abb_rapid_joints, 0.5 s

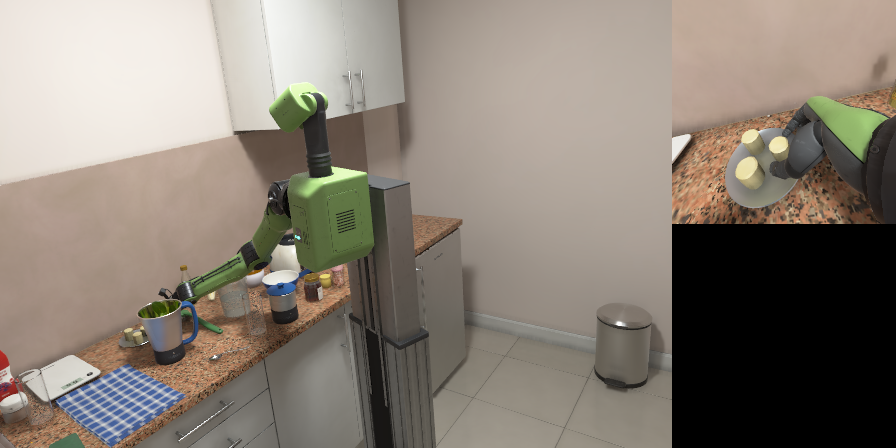R joints 3 46 56 -24 120, 486 -654 907, 72 -1 -69, -2 -100 0, 29, tips 15 16 124, 15 77 126, 6 43 75, -10 40 66. Torso joints 836. Base. Camera 672 1128 1703, -48 -83 -29, -84 52 -11
MoveAbsJ [3.0,46.3,56.0,-23.6,120.2], vmax, fine, tool0;
g_MoveTo 29.0;
Set_thumb [15.0,16.3,124.2];
Set_index [15.3,77.2,125.6];
Set_middle [6.3,43.5,74.7];
Set_ring [-9.6,39.8,66.1];
Set_torso [836.3];
Set_base [0.0,0.0,0.0];

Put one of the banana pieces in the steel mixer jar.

MoveAbsJ [3.4,46.2,55.5,-23.5,119.9], vmax, fine, tool0;
g_MoveTo 16.0;
Set_thumb [15.0,26.3,124.2];
Set_index [15.3,66.7,125.6];
Set_middle [6.3,43.5,75.1];
Set_ring [-9.6,39.7,66.1];
Set_base [0.1,0.0,0.0];
